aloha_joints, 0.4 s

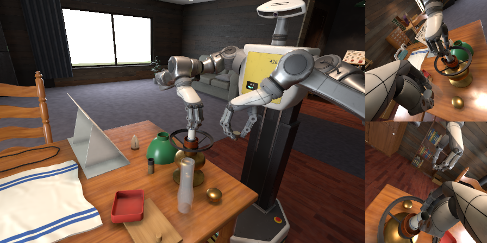R joints 57 41 -46 123 75 -74 4, 543 -10 1010, 1 2 -100, 19 98 2, 21, tips 16 32 134, 25 68 135, 7 70 135, -11 65 132. L joints 45 64 -29 136 74 -77 24, 538 190 1059, 0 0 -100, -66 75 0, 19, tips 16 -33 134, 25 -68 135, 7 -68 136, -11 -63 132. Torso joints 727. Base. Camera 1005 504 1317, -57 -72 -40, -79 61 5
[0.781, 1.110, -0.510, 2.367, 1.300, -1.346, 0.419, 0.18, 0.016, -0.033, 0.134, 0.025, -0.068, 0.135, 0.007, -0.068, 0.136, -0.011, -0.063, 0.132, 0.988, 0.717, -0.799, 2.148, 1.308, -1.290, 0.073, 0.20, 0.016, 0.032, 0.134, 0.025, 0.068, 0.135, 0.007, 0.070, 0.135, -0.011, 0.065, 0.132, 0.727, 0.000, 0.000, 0.000]

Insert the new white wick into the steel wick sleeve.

[0.781, 1.110, -0.510, 2.367, 1.300, -1.346, 0.418, 0.03, 0.014, -0.047, 0.130, 0.024, -0.058, 0.132, 0.007, -0.064, 0.133, -0.011, -0.063, 0.132, 0.942, 0.707, -0.830, 2.140, 1.257, -1.261, 0.050, 0.05, 0.012, 0.046, 0.130, 0.023, 0.060, 0.132, 0.007, 0.065, 0.133, -0.011, 0.065, 0.132, 0.727, 0.000, 0.000, 0.000]
